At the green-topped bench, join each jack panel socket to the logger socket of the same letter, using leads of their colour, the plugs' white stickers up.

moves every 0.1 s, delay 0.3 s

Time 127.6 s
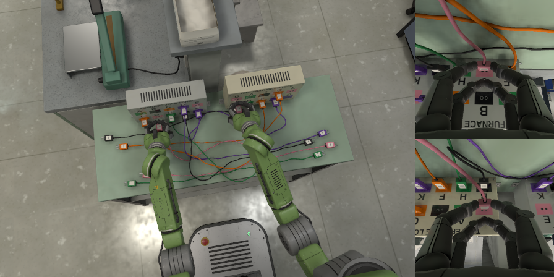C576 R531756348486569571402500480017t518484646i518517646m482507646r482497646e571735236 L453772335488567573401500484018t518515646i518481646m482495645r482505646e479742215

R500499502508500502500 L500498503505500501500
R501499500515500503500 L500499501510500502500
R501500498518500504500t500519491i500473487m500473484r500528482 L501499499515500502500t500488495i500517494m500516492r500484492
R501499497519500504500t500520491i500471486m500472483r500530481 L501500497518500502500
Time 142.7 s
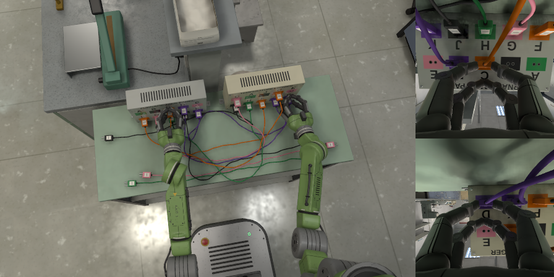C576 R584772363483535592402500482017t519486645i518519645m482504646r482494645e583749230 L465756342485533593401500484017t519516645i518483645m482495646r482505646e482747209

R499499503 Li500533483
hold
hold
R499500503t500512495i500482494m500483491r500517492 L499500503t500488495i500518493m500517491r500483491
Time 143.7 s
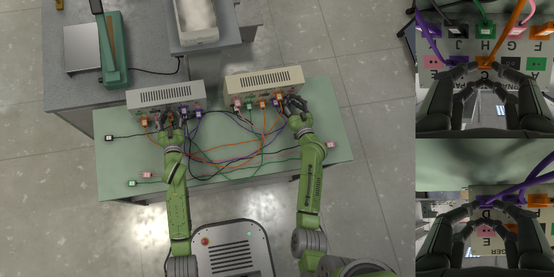C576 R584772363483535592402500482020t519485646i518521646m482505646r482492646e583749229 L465756342485532593401500484020t519518646i518481646m482493646r482506646e483747208

R505478468486503498500t500490501i500509501m500519501r500484501 L500492480485496498500t499510501i500490501m500483501r500518501
R506479466486509498500t500494501i500506501r500486501 L495495478486492497500t499506501i500494501m500485501r500516501
R506484468489514499500i500501500 L488498479489487497500t500500501i500499500
R506491474492517500500i500498500m500504500 L481499483492483498500t500498500i500502500
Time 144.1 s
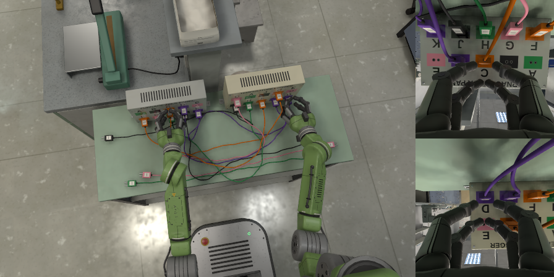C576 R585768358484544589402500483027t519480646i518524646m482509646r482488645e583746225 L465754339485542590401500483027t519521646i518478646m482489645r482510646e483745208

R506497480493518500500i500497500r500498500e498498490 L476499487494482498500
R505499486494518500500e499505499 L471500492495481498500m500499500e500497506
R505500489495519501500e499504505 L468499494495481498500e498494518
R505500489495519501500i500499500e499499506 L467499495495481497500
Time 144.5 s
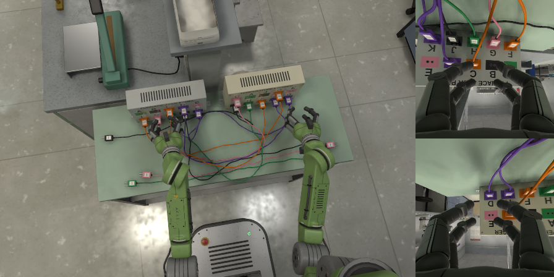C576 R588761344500558582400500501038t519474647i518529646m482525647r482475646e581741218 L460753330472557578406500466038t519527647i518472646m482475646r482525647e483741208

R505499489495519501500e498497509 L467498495495481497500
R505499488496519502500 L467499494496481497500
R505500488497520502500 L466499494497481497500
R505499488498520501500 L466500494498481498500
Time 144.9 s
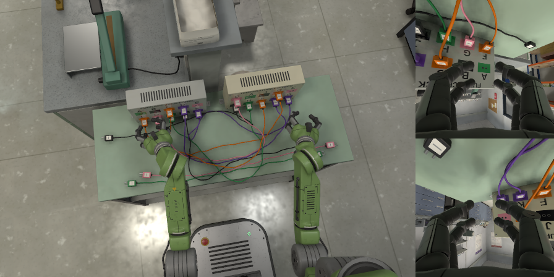C576 R591761339522564574404500528036t519474647i518527647m482526647r482474647e581742218 L446753327455563563419500442036t519526646i518474647m482474646r482526647e482738215

R505499488499519500500 L466501493499480499500
R505500487500519500500 L466505493500480500500
R505500487500520500500 L466510494500481500500
R505502487500520500500 L467515496500481500500
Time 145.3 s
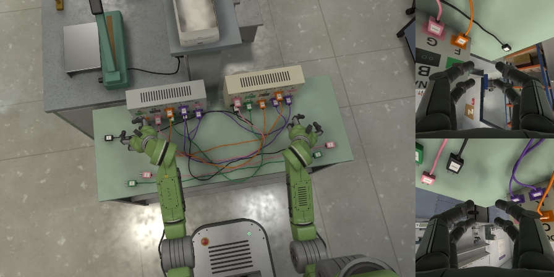C576 R594761333540568562416500555036t519474647i518526647m482526647r482474647e580741222 L431754324442568545438500421036t519526646i518474647m482474646r482526647e479734223

R505505488500519500500 L469519500500481500500
R505510489499519500500 L473521504500481500500
R504514490499520501500 L478521508500481500500
R503517492500520501500 L485520510500481500500
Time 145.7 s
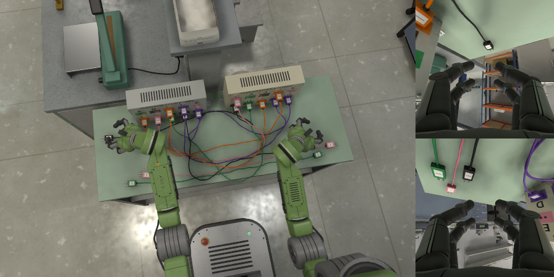C576 R596762328556568548435500576036t519474647i518526647m482526647r482474647e578739225 L416758321432569526464500407036t518526646i518474647m482474646r482526647e476732232

R502517494500518500500 L491518510500482501500
R501513496500513500500 L496513508500487501500
R501508497500509500500 L499508505501492500500
L501503500501496499500
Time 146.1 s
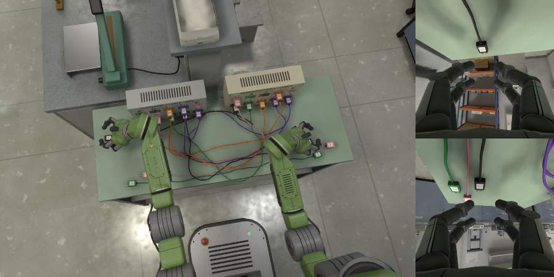C576 R598768323567568529460500592036t519474647i518526647m482526647r482474647e576739231 L406767324428569505493500400036t519526646i518474647m482474646r482526647e471728246

hold
R500499498 L501498499500500500500
hold
hold
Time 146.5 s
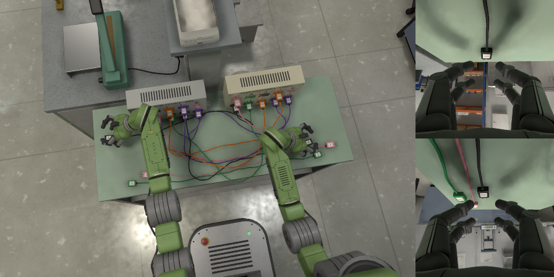C576 R599772322571568519474500596036t519474647i518526647m482526647r482474647e575738236 L405772327427568495507500400036t518526646i518474647m482474646r482526647e469723255

L500500499
hold
R502501499 L499501498
R504504499501497500500 L498505498
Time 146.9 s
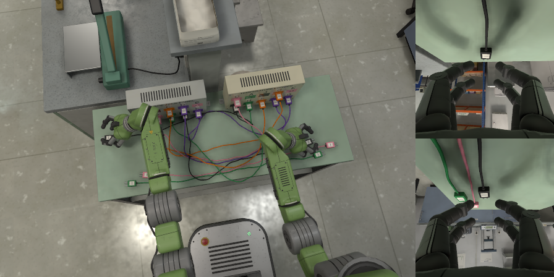C576 R599772322571568519474500596036t519474647i518526647m482526647r482474647e575738236 L405772327427568495507500400036t518526646i518474647m482474646r482526647e469723255

R506509499500496500500 L496510497500499500500
R507515500500496500500 L496514497
R506516501500497500500 L497515498
R503513500 L498512499
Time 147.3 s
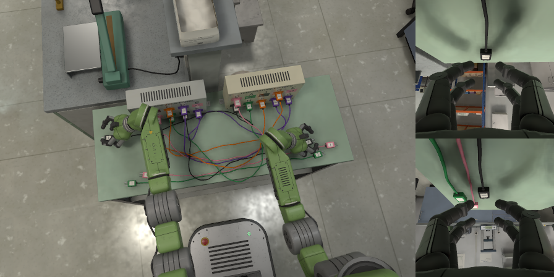C576 R599773322570568521472500596036t519474647i518526647m482526647r482474647e575739235 L404773326427568495507500400036t518526646i518474647m482474646r482526647e469723255

R501507499 L499506499
R501503499
Rt500499500
hold
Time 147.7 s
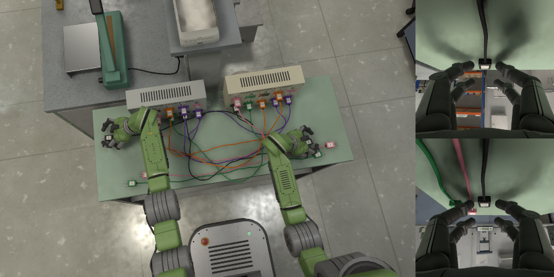C576 R602779323569568523468500595036t519474647i518526647m482526647r482474647e576741233 L403779326427568494508500400036t518526646i518474647m482474646r482526647e468724256

R500501499
Rt500505500i500495500m500495500r500505500 Lt500495500i500505500m500505500r500495500
hold
Ri500495500m500495500r500505500 Lt500495500i500505500m500505500r500495500
Rt500505500i500495500m500495500r500505500 Lt500495500i500505500m500505500r500495500
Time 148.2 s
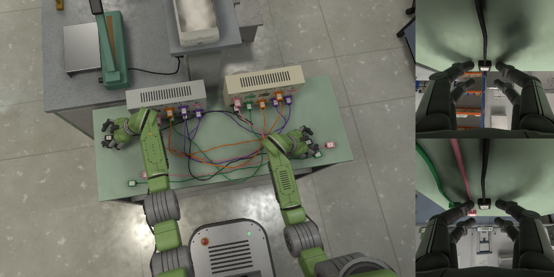C576 R602780323569568523468500595036t518475646i518526647m482526647r482474647e576741233 L402780326427568494508500400036t518526646i518474646m482474646r482526647e468725256

Rt500505500i500495500m500495500r500505500 Lt500495500i500505500m500505500r500495500
Rt500506500i500495500m500495500r500505500 Lt500495500i500505500m500505500r500495500
Rt501506500i500495500m500495500r500505500 Lt500501500i500501500m500505500r500495500
Rt501501499i500499500m500495500r500505500 Lt500501500m500505500r500495500
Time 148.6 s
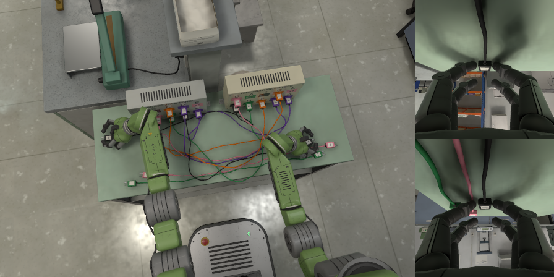C576 R602780322570568523468501595026t518479647i518521647m482520647r482479646e576741233 L403780326427568494508500400025t519520646i518479647m482480646r482520647e468725256

Ri500500499m500495500r500505500 Lm500505500r500495500
Ri500500499m500495500r500505500 Lm500505500r500495500
Rm500495500r500505500 Lm500505500r500495500
Rm500495500r500505500 Lm500505500r500495500
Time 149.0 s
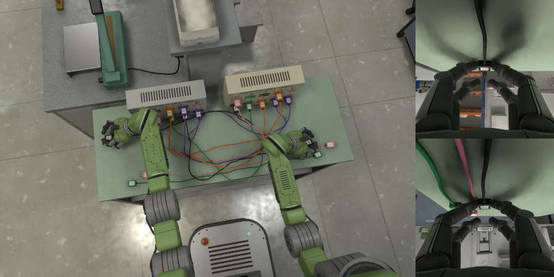C576 R601780322570568523468501595021t518481648i518518647m482515647r482484647e576741233 L403780326427568494508500400022t519518647i518480647m482485647r482515647e468725256

Rt501500500m500495500r500505500 Lm500505500r500494500
Rm500495500r500505500 Lt500499500m500503500r500498500
Rm500494500r500505500 Lt500492497i500512496m500510495r500490495
Rm500493499r500506499 Lt500487495i500518493m500516491r500484491
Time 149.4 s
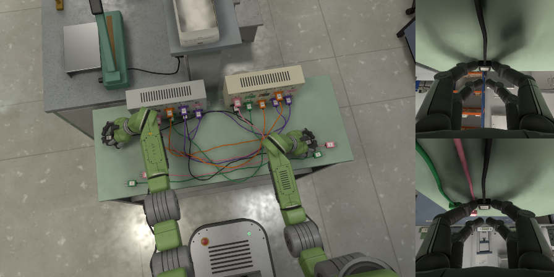C576 R602780322570568523468501595022t518481647i518519647m482509647r482491647e576741233 L403780326427568494508500400022t519519647i518480647m482491647r482509647e468725256

Rt500501500i500499500m500496499r500503499 Lm500515492
Rt500510497i500485495m500484491r500516492 Lt500488496
Rt500519492i500473488m500472482r500529483
Rt500526488i500465481m500464474r500537475
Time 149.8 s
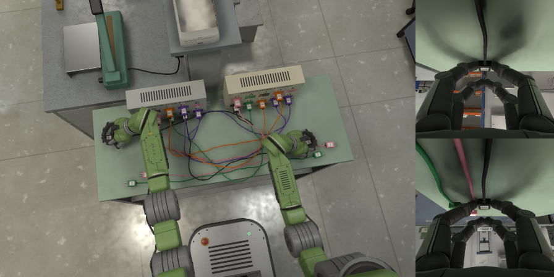C576 R602780323570568523468500595022t518480647i518519647m482506648r482493648e576741233 L403780326427568494508500400019t519517646i518482646m482494646r482505646e468725256

R500497500m500465475 L501497498i500517494
R500492500 L501492496
R499484500501497500500 L503485493501502500500
R496476501501494500500 L507478490500506500500
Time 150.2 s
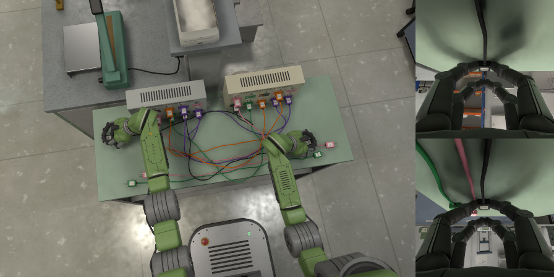C576 R602780322570568523468501595017t518482646i518515646m482504647r482494647e576741233 L403780326427568494508500400018t519516646i518482646m482494646r482505646e468725256

R492472502500490500500 L512475488500510500500t500488495i500519493m500516492r500484491
R488471505500486500500 L516473488500514500500t500485494i500522491m500519490r500480489
R485472509500484500500 L520474490500517500500t500482492i500525489m500523487r500477487
R482472512500483500500 L524474495500518501500t500480490i500528486m500526484r500474484
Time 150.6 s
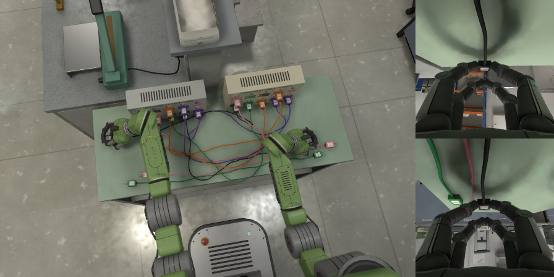C576 R601774323568568527464500593017t518483646i518515646m482504647r482495647e576740232 L404774324427569497504500400018t519516646i518482646m482494646r482505646e470727250

R479473513500482500500 L526475499500518501500t500478489i500531484m500528482r500471481
R478475513500482500500 L525475502500518500500t500476488i500534481m500531479r500469479
R479479513500483500500 L526478503500518500500
R479487513500483500500 L526483503500518500500
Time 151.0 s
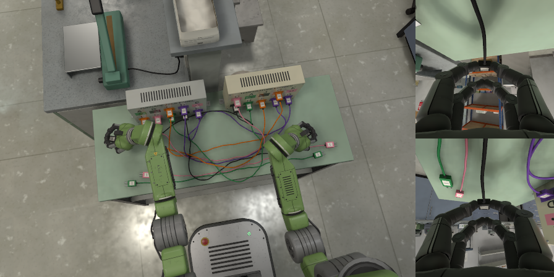C576 R594762327560568541443500582017t518483646i518515646m482504647r482495647e576738230 L413763320429568515479501402017t519516646i518483646m482495646r482505646e475731236

R479493513501483500500 L526489503500518500500
R479497513501483500500 L526494504500518500500t500479490i500531484m500527482r500472482
R479499513500482501500 L526498503500518500500t500486494i500522491m500519490r500480489
R479500513500482501500 L526499503500518500500t500490496i500516494m500514493r500486493
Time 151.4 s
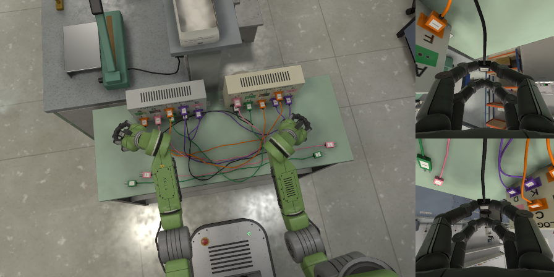C576 R584753334548568555424500565017t518483646i518515646m482504647r482495647e576737230 L424754322435568534454500411017t519516646i518483646m482495645r482505645e478732228

R479499513501483500500 L526500503500518500500
R479499512501483500500 L526500504500519500500m500514493
R479499511500482500500 L525499505500519500500
R480500510500482500500 L523499506500518500500
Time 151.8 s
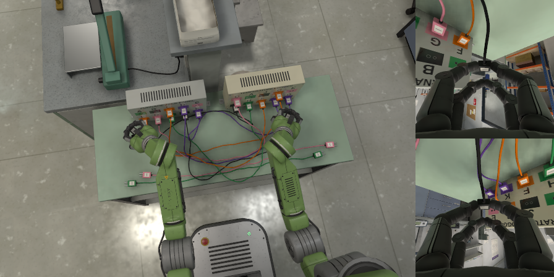C576 R575753340534568565411500546017t518483646i518515646m482504647r482495647e576737230 L434752325445568548434500425018t519516646i518483646m482495645r482505646e480734221

R481500509500483501500 L520500507500518499500
R485500509500483501500 L516501509500518499500
R489501508500483500500 L511503509500518500500
R492505507500483500500 L507506508500518500500
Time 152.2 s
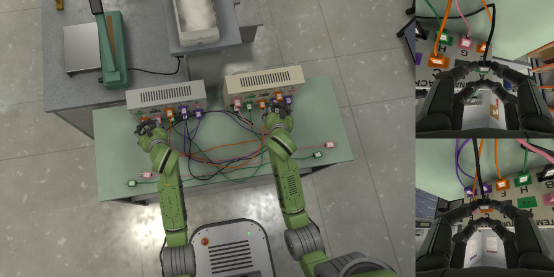C576 R566753345516568571402500521017t518483646i518515646m482504647r482495647e576738232 L446752327460568562416500446018t519517646i518483646m482494646r482505646e481735216

R495506506500486500500 L503505506500515500500
R499505504501490500500 L500504503500510500500
R500503501501494501500 L500503501501505500500
hold
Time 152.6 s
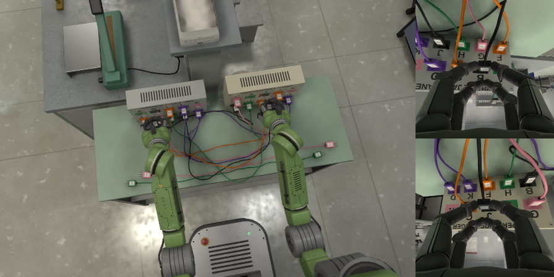C576 R558754350495569573400500493017t518483646i518515646m482504647r482495647e577738233 L453754332481568570404500474018t519517646i518483646m482494646r482505646e480736216

R500499499500500500500
R500499499
hold
R499501501 L499501501499501499500
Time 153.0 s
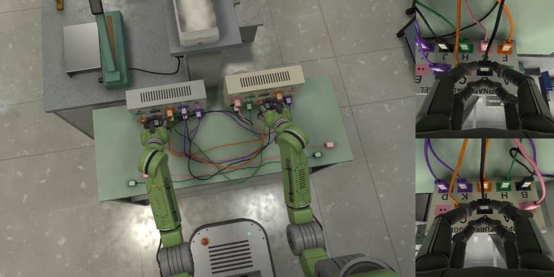C576 R558756351487568572401500483017t518483646i518515646m482504647r482495647e578738234 L453755334487568572401500483018t519517646i518483646m482494646r482505646e479736217

R498503504500501500500 L498503504
R498503506 L498503506499501500500
R499502507500501500500 L499502507
R500500506 L499500506
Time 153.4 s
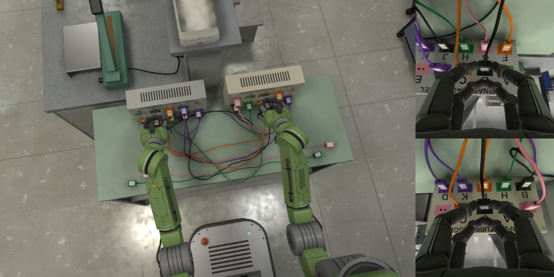C576 R558756352488568572401500484017t518483646i518515646m482504647r482495647e577738234 L453756334488568572401500483018t519517646i518483646m482494646r482505646e479736217

R500499505 L499499505
R500499503504500500500 L500499503505500501500
R500499501512500502500 L500499501512500502500
R500500498517500503500 L500500498517500503500t500487495i500518493m500516492r500484491
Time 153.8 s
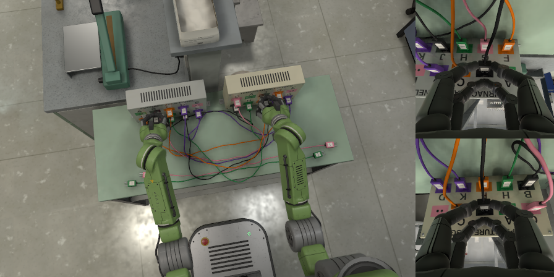C576 R557757355489568572401500485017t518483646i518515646m482504647r482495647e577738237 L452757337489569571401500484018t519517646i518483646m482494646r482505646e478736220

R500499496519500503500 L501499497519500503500t500489496i500516494m500514493r500485493
R500499497520500503500 L501500496520500503500t500486495i500520492m500518491r500482491
R501500497520500503500 L500501497520500503500t500488495i500518493m500516492r500484492
R500500498515500502500 L500500498515500502500t500486494i500520492m500517491r500482490
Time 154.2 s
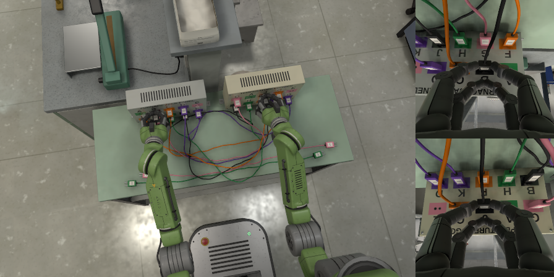C576 R557757356487557581401500485017t518483646i518515646m482504647r482495647e578742232 L452757338487558581401500484018t519517646i518483646m482494646r482505646e479740215

R500499500508500501500 L500499500508500501500t500488495i500518493m500515492r500484492
R499498503 L500500503i500516494m500514493r500485493
R499498506 L499499505t499489496
R499498507 L499499507t499488495i500518493m500516492r500484491
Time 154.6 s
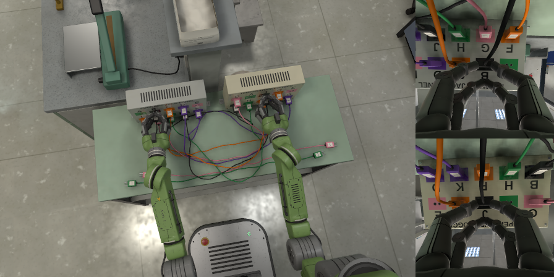C576 R557757355486536592401500485017t518483646i518515646m482504647r482495647e579748222 L452757337485537592401500484018t519517646i518483646m482495646r482505646e481746206

R499499509 L499499509t499485494i500522491m500519490r500480489
R498499510 L499499510t500483492i500525488m500522487r500477486
R498499510 L499499510t500481491i500528486m500525484r500474484
R498500509 L498499511t500479490i500531484m500528482r500471481
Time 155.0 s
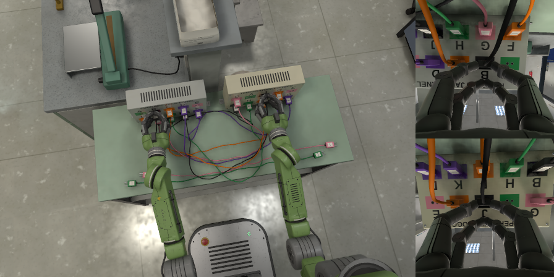C576 R556756357486532594401500485017t518483646i518515646m482504647r482495647e579748224 L452756339485533593401500484018t519516646i518483646m482495646r482505646e481746207

Lt500477489i500534483m500531480r500469479
R499501506 L499499508
R500501502 L500499504t499477489
R500500500 L500499502
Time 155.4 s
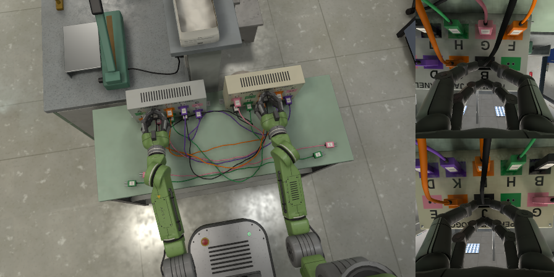C576 R556756358486532594401500485017t518482646i518515645m482504647r482495647e579748226 L452756340485533593401500484017t519516645i518483645m482495645r482505645e480746209

hold
hold
hold
hold
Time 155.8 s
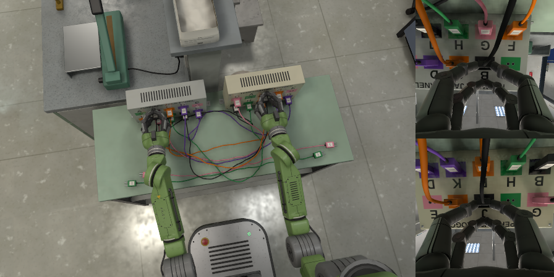C576 R556756358486532594401500485017t518482646i518515645m482504647r482495647e579748225 L452756340485533593401500484017t519516645i518483645m482495645r482505645e481746208

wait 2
Ri501468482
Rt500516493i500478490m500476486r500525486 L500499503t500484494i500523490m500521488r500478488
R500501500t500504499i500494499m500494498r500506498 L500499502t500496499i500506499m500505498r500494498
R500500499t500499500i500501500m500501500r500499500 L500499501t500501500i500499500m500499500r500501500
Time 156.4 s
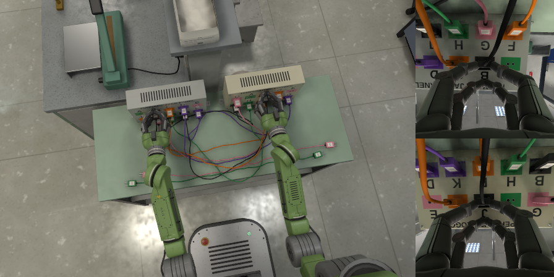C576 R556756358486532594401500485017t518482646i518515645m482504647r482495647e579748225 L452756340485533593401500484017t519516645i518483645m482495645r482505645e481746208

R500499499t500499500i500501500m500501500r500499500 L500498500t500501500i500499500m500499500r500501500
R500498498499500500500t500499499i500501499m500501499r500499499 L501497499499500500500t500502499i500499499m500499499r500502499
R501495495496500499500t500498499i500502499m500502499r500498499 L501494495496500499500t500502500i500498500m500498500
R502492490492501499500t500493500i500507500m500508499r500492499 L502492490492500498500t500507500i500493500m500491500r500509500
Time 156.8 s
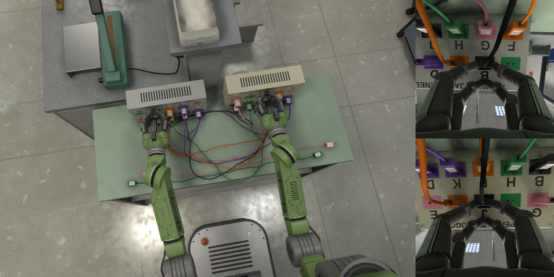C576 R556756358486532594401500485020t518481647i518517646m482506648r482493648e579748225 L452756340485533593401500484020t519517646i518481646m482493646r482506646e481746208

R504491484488502499500t500489501i500511501m500517500r500483500 L503491484487498498500t500511501i500491501m500483501r500518501
R507493480486503498500t500493501i500509501m500518500r500483500 L503492479485496498500t500507501i500494501m500484501
R511495479486508498500t500498500i500504501r500489500 L502496477487492497500t500502501i500498501
R515498480488513499500t500502500i500499501 L501499478490488497500t500498500i500501500
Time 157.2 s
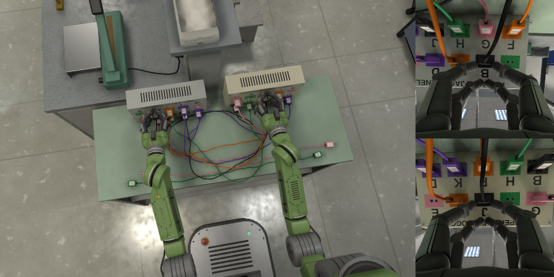C576 R556755357486538592401500485026t518477646i518520645m482509647r482490647e579747225 L452755338486539591401500484026t519521646i518479646m482490646r482509645e481745208

R520499483491516500500t500504500i500499500m500502500 L500499480492485498500r500502500
R524500485494518500500t500503500i500499500 L499499482493484498500
R527500487495518501500 L497499482494483497500
R529499488494518501500 L497499482494483497500
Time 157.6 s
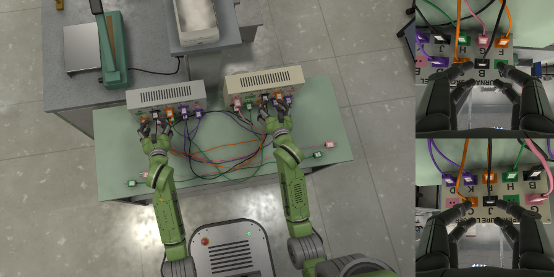C576 R560753349495553585400500494041t518471647i518528647m482525647r482475647e579743224 L453753330480554582403501476039t519527647i518473647m482475647r482525647e482741206

R530499489494518501500 L497499482494483497500
R530499488495519501500 L497500482495483497500
R530500487495519502500 L496500481497483498500
R531499487496519502500 L496499481498483499500
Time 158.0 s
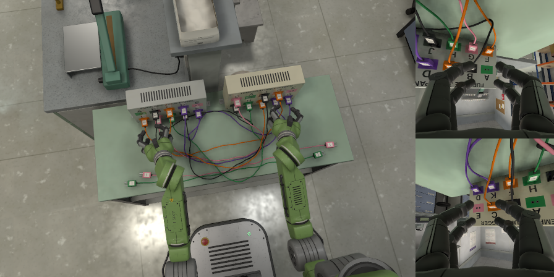C576 R573753342517562576403500523036t518474647i518526647m482526647r482474647e579741224 L451753321462564567413501451036t519526646i518474646m482474647r482526647e483738206

R531500486498519501500 L497499480499483499500
R531499486499519500500 L497499480500483500500
R531500485499519500500 L497500480500483500500
R531502485500519500500 L497501480499483500500
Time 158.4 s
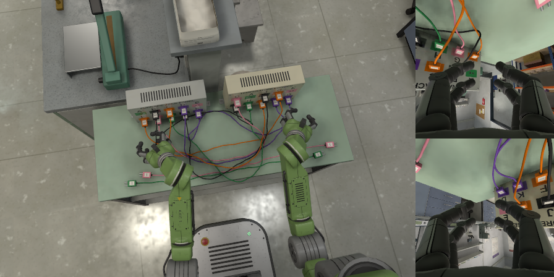C576 R587754337535568565413499549036t518474647i518526647m482526647r482474647e579739226 L449753312449568553428500430036t519526646i518474646m482474647r482526647e483736207

R531506486500519499500 L497504480499483500500
R531511486500519499500 L498509481500483500500
R530517485500519500500 L497515481500483500500
R527520485500519500500 L497520481500483500500
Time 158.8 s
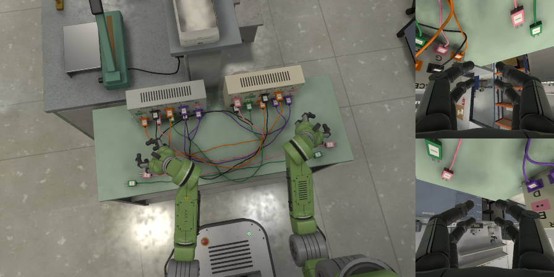C576 R601754330552568552430499571036t518474647i518526647m482526647r482474647e579738227 L448753304438568538448500414036t519526646i518474646m482474647r482526647e484735207

R522521487500518500500 L498523482500483500500
R517521488500518500500 L499523484500484500500
R512520490500518500500 L499522488500484500500
R507518493500516500500 L500520492500485500500
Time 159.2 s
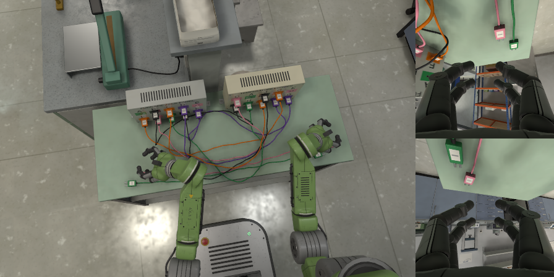C576 R614761324564568535453500588036t518474647i518526647m482526647r482474647e580739228 L446760295430568521471500404036t519526646i518474646m482474647r482526647e485735207

R502513496499512500500 L500514496500489500500
R500507498500507500500 L500508497500494500500
R500503498500503500500 L500503498
hold
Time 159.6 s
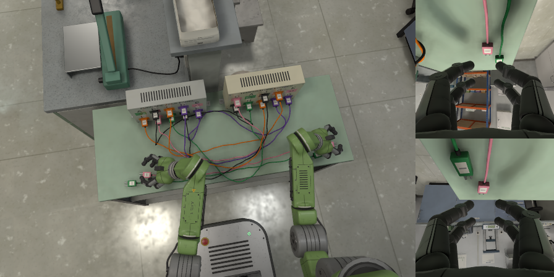C576 R620770320571568517477499597036t518474647i518526647m482526647r482474647e580739233 L446769290427568504495500400036t519526646i518474646m482474647r482526647e485736211

L500499499500500499500
hold
hold
hold
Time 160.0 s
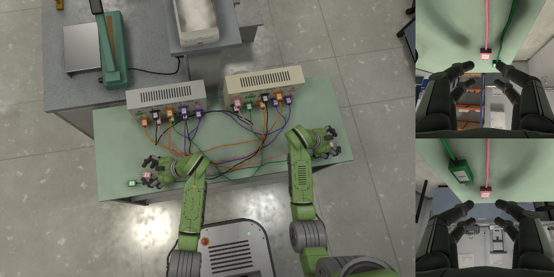C576 R621772319572568512484500599036t518474647i518526647m482526647r482474647e580739235 L446772289427568500500500400036t519526646i518474646m482474647r482526647e485736212

hold
L499499498
hold
hold
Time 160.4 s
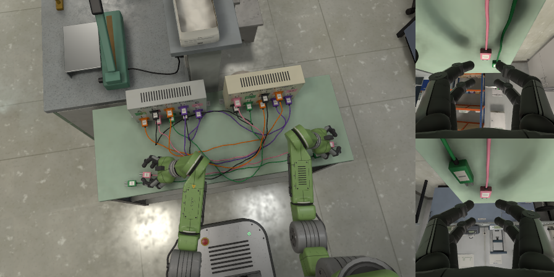C576 R621772319572568512483500599036t518474647i518526647m482526647r482474647e580739235 L446772289427569500500500400036t519526646i518474646m482474647r482526647e485736212

hold
R501501500500502500500 L497504499500501500500
R502504501500504500500 L494509499500502500500
R504511502500506500500 L493513499500502500500
R506516502500506500500 L495516499
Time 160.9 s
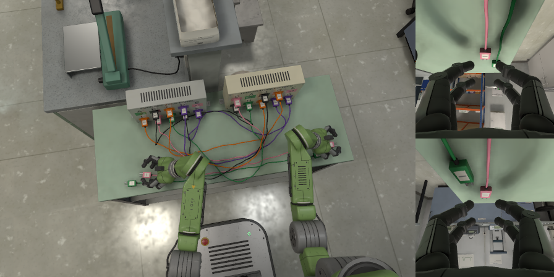C576 R621772319572568512483500599036t518474647i518526647m482526647r482474647e580739235 L446772289427569500500500400036t519526646i518474646m482474647r482526647e485736212

R505516501 L497514499500501500500
R502512500 L498510499
L499504498
R500501498 L500501498
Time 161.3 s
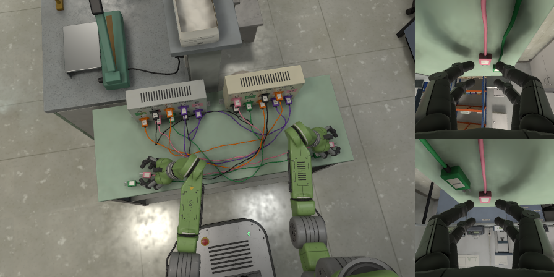C576 R622777320573568506491500600036t518474647i518526647m482526647r482474647e580739239 L443777289427569502498500400036t519526646i518474646m482474647r482526647e485738211

hold
hold
Rt500503500i500497500m500497500r500504500 Lt500498500i500502500m500503500r500497500
Rt500505500i500495500m500495500r500506500 Lt500496500i500504500m500505500r500495500
